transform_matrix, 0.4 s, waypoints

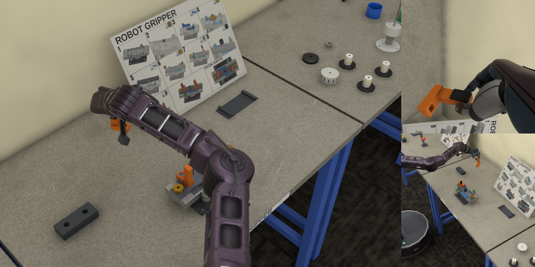R 652 -445 217, 30 -60 -74, 90 44 0, 7, tips 13 26 105, 13 54 105, 6 38 52, -8 34 48, -18 35 43. Base. Camera -135 96 1046, 48 -53 -70, -74 -68 0
matrix: -0.327 0.897 0.297 0.652 0.666 0.442 -0.601 -0.445 -0.670 0.002 -0.742 0.217; gripper: 0.007; thumb: 0.013 0.026 0.105; index: 0.013 0.054 0.105; middle: 0.006 0.038 0.052; ring: -0.008 0.034 0.048; little: -0.018 0.035 0.043
base: 0.000 0.000 0.000

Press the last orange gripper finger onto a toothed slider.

matrix: -0.194 0.966 0.173 0.571 0.714 0.260 -0.650 -0.511 -0.673 -0.003 -0.740 0.216; gripper: 0.000; thumb: 0.014 0.040 0.101; index: 0.015 0.041 0.101; ring: -0.008 0.034 0.047
